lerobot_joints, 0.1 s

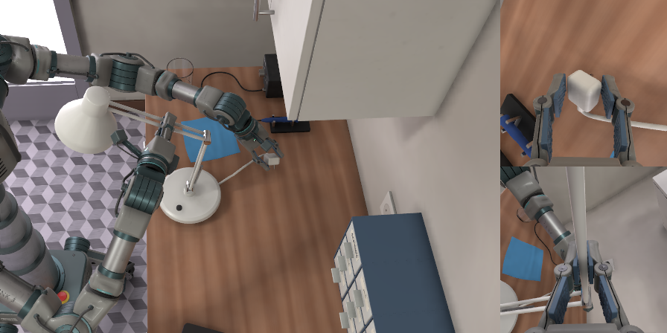R joints 63 28 -45 109 -84 48 -77, 478 69 349, 12 98 -16, 53 8 84, 7. L joints 63 21 -50 63 -137 66 -25, 742 177 59, 57 -13 -81, -69 -61 -39, 41. Torso joints 407. Base. Camera 610 -753 1463, 4 54 -84, 100 3 7
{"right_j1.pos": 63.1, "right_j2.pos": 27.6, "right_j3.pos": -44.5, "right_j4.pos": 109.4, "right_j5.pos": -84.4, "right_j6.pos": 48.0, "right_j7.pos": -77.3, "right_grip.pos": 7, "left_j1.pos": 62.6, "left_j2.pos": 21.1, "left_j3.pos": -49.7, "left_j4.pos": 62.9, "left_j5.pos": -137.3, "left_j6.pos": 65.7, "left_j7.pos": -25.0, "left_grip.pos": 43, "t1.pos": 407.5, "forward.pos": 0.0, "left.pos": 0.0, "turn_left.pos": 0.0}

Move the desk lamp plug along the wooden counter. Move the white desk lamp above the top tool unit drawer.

{"right_j1.pos": 63.7, "right_j2.pos": 27.7, "right_j3.pos": -44.3, "right_j4.pos": 109.5, "right_j5.pos": -84.3, "right_j6.pos": 48.0, "right_j7.pos": -76.6, "right_grip.pos": 1, "left_j1.pos": 62.5, "left_j2.pos": 21.3, "left_j3.pos": -49.7, "left_j4.pos": 63.3, "left_j5.pos": -137.4, "left_j6.pos": 65.7, "left_j7.pos": -24.9, "left_grip.pos": 34, "t1.pos": 407.9, "forward.pos": -0.1, "left.pos": 0.0, "turn_left.pos": 0.0}
